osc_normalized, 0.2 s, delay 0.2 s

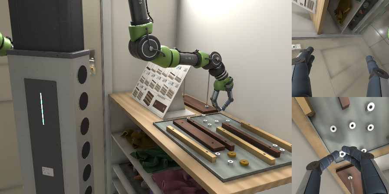R 379 -576 65, 0 0 -100, -36 93 0, 6, tips 0 -10 145, 12 12 147, -12 14 146. L 237 193 66, 75 -13 -64, -63 11 -77, 126, tips 0 75 145, 12 -74 147, -12 -74 147. Base. Camera -929 -583 475, 92 27 -28, 29 -96 2

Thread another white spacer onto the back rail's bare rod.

[0.111, 0.159, 0.300, -0.003, 0.002, 0.092, 1.00, 0.000, 0.000, 0.000, 0.000, 0.000, 0.000, 0.000, 0.000, 0.000, -0.002, 0.002, 0.000, 0.000, 0.000, 0.000, -1.00, 0.000, 0.000, 0.000, 0.000, 0.000, 0.000, 0.000, 0.000, 0.000, 0.000, 0.000, 0.000]
